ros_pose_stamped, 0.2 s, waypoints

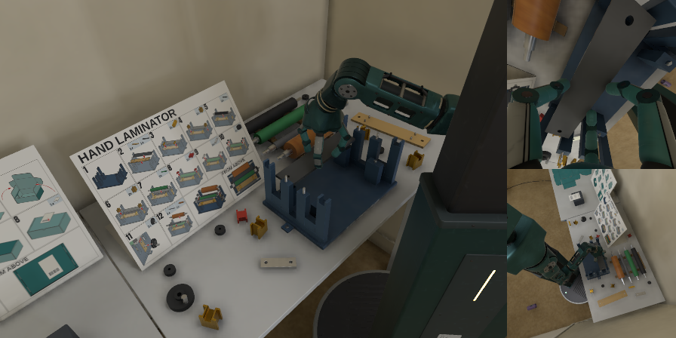R 176 260 115, -2 -3 -100, -69 -72 4, 60, tips 0 -47 153, 30 17 151, -30 17 151. Base. Camera -533 337 695, 74 11 -66, 8 -99 -7
pose: {position: {x: 0.1759, y: 0.2598, z: 0.1154}, orientation: {x: 0.928, y: -0.372, z: -0.005, w: 0.017}}
gripper: {position: 0.0603}
thumb: {thumb_x: 0.0000, thumb_y: -0.0465, thumb_z: 0.1528}
index: {index_x: 0.0298, index_y: 0.0172, index_z: 0.1509}
middle: {middle_x: -0.0298, middle_y: 0.0172, middle_z: 0.1509}
base: {forward: 0.0000, left: 0.0000, turn_left: 0.000}

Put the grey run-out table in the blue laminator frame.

pose: {position: {x: 0.1761, y: 0.2597, z: 0.1115}, orientation: {x: 0.928, y: -0.373, z: -0.005, w: 0.015}}
gripper: {position: 0.0459}
thumb: {thumb_x: 0.0000, thumb_y: -0.0327, thumb_z: 0.1499}
index: {index_x: 0.0232, index_y: 0.0138, index_z: 0.1493}
middle: {middle_x: -0.0232, middle_y: 0.0137, middle_z: 0.1493}
base: {forward: 0.0000, left: 0.0000, turn_left: 0.001}
